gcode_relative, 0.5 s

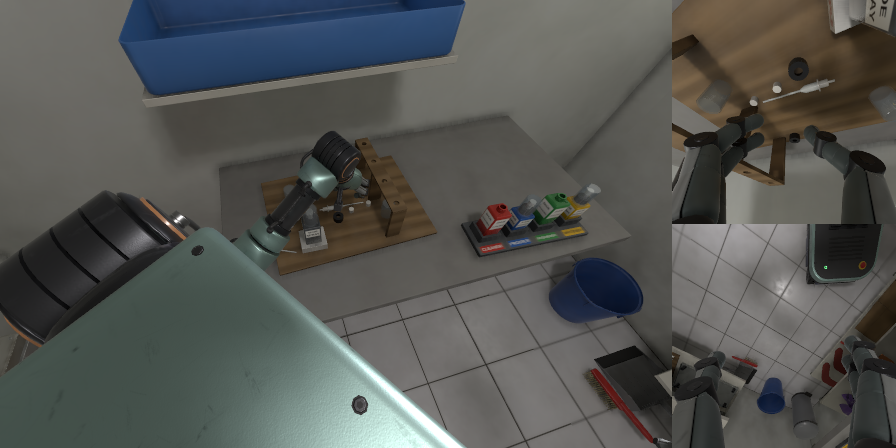R 375 -404 184, 0 0 -100, 0 100 0, 126, tips 0 -75 146, 12 74 147, -12 74 147. L 519 354 119, 41 20 -89, -46 89 -2, 43, tips 0 31 145, 12 -30 146, -12 -29 146. Base. Head 40 55. Camera 108 45 692, 44 37 -82, 64 -77 0

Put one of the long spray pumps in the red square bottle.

T2 G91 G1 X-8.0 Y15.2 Z-4.0 A-19.2 B-2.3 C13.4 S23.0
T2 M100 (thumb) 0.0 -9.6 0.1
T2 M100 (index) 0.0 8.4 0.1
T2 M100 (middle) 0.0 7.9 0.2
